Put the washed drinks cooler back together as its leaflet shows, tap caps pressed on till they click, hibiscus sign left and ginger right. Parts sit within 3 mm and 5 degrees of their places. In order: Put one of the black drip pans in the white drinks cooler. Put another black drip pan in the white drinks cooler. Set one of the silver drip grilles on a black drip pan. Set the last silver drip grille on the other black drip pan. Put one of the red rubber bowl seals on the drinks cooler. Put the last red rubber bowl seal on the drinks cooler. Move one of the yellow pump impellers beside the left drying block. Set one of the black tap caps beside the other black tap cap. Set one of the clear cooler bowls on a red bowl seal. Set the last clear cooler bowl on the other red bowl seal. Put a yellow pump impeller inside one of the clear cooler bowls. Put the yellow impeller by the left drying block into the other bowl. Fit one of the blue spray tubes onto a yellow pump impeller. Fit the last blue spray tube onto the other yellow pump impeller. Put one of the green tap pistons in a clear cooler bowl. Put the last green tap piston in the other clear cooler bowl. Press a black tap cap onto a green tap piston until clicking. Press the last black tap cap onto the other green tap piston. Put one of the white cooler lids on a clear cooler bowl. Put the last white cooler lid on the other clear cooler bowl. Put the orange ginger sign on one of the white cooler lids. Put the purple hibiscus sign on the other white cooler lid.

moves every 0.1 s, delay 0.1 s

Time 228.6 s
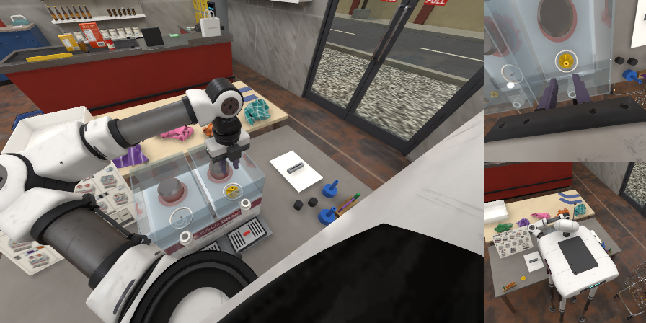C548 R490597330500600500585500553030e413553284

R459492476500494500500e483492444
R453496473500493500500e483494434
R452499472499493500500e488495432
R459500476499495500500e494496441
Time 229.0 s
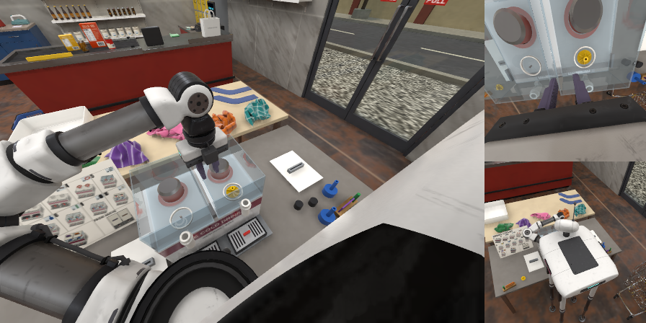C548 R474592321501600501581499559030e407552263

R468500482499497501500e498498456
R480500489500498501500
hold
R498500499
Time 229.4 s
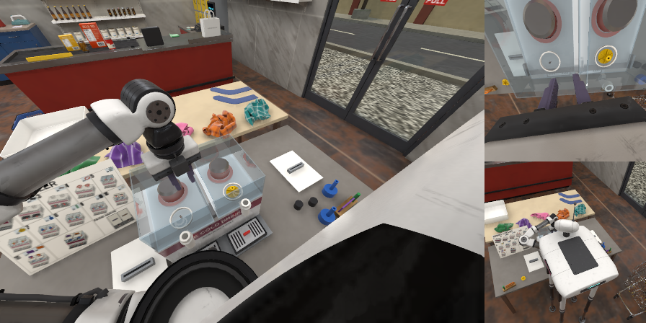C548 R460592313501600500577499564030e405552244

hold
R500500500
B496500500
B486500500
